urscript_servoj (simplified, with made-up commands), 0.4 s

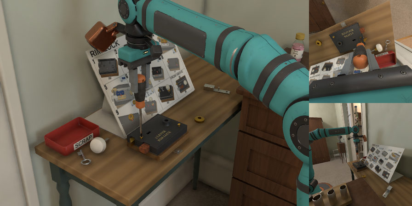R joints -13 6 82 0 92 -9, 702 148 224, 0 -1 -100, -38 93 -1, 31. Base. Camera -200 497 725, 79 -35 -50, -40 -92 1
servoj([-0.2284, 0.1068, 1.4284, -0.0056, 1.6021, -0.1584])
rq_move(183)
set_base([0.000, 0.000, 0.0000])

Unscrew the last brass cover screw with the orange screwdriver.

servoj([-0.2329, 0.1059, 1.4319, -0.0005, 1.6046, -1.1987])
rq_move(202)
set_base([0.000, 0.000, -0.0001])
